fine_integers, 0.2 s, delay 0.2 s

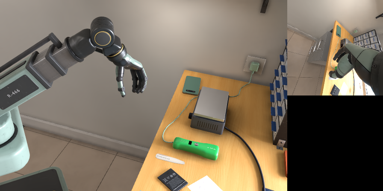R 499 -177 453, -6 -35 -93, 92 35 -19, 42, tips 15 18 124, 21 75 126, 4 75 125, -12 75 122. Camera 149 -920 1017, 39 72 -58, 89 -45 5
49852,-17686,45336,16375,24620,-5001,4174,1504,1792,12442,2094,7461,12560,405,7471,12537,-1245,7541,12174

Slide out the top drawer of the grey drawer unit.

50764,-11280,39351,12175,25309,-7769,2991,1506,2535,12343,2092,6737,12458,407,7041,12436,-1245,7041,12174
